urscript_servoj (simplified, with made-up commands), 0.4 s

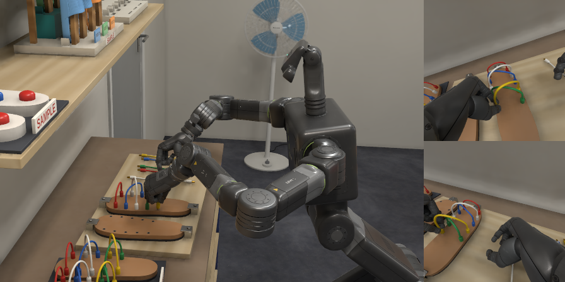R joints 87 42 -72 123 51 -76 97, 500 -56 87, 7 47 -88, 99 -15 0, 9, tips 15 29 124, 15 64 125, 6 43 75, -10 40 66, -22 39 59. L joints 93 50 -81 116 60 -64 77, 526 111 72, 1 -35 -94, -100 1 -1, 0, tips 15 -38 125, 16 -54 126, 6 -44 74, -10 -40 66, -21 -39 59. Torso joints 192. Base. Camera 469 1746 911, -6 -93 -37, -100 5 3
right: servoj([1.5116, 0.7378, -1.2653, 2.1386, 0.8849, -1.3278, 1.6966])
right: rq_move(230)
right: set_thumb([0.015, 0.029, 0.124])
right: set_index([0.015, 0.064, 0.125])
right: set_middle([0.006, 0.043, 0.075])
right: set_ring([-0.010, 0.040, 0.066])
right: set_little([-0.022, 0.039, 0.059])
left: servoj([1.6295, 0.8733, -1.4122, 2.0248, 1.0556, -1.1212, 1.3426])
left: rq_move(255)
left: set_thumb([0.015, -0.038, 0.125])
left: set_index([0.016, -0.054, 0.126])
left: set_middle([0.006, -0.044, 0.074])
left: set_ring([-0.010, -0.040, 0.066])
left: set_little([-0.021, -0.039, 0.059])
set_torso([0.192])
set_base([0.000, 0.000, 0.0000])

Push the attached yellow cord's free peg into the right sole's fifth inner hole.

right: servoj([1.5136, 0.7362, -1.2644, 2.1360, 0.8874, -1.3285, 1.6950])
right: set_middle([0.006, 0.043, 0.074])
right: set_little([-0.021, 0.039, 0.058])
left: servoj([1.6012, 0.8720, -1.4266, 2.0169, 1.0287, -1.1050, 1.3439])
left: set_thumb([0.016, -0.049, 0.122])
left: set_index([0.018, -0.043, 0.122])
left: set_middle([0.006, -0.044, 0.071])
left: set_ring([-0.010, -0.040, 0.063])
left: set_little([-0.021, -0.040, 0.056])
set_torso([0.191])
set_base([0.000, 0.000, 0.0002])
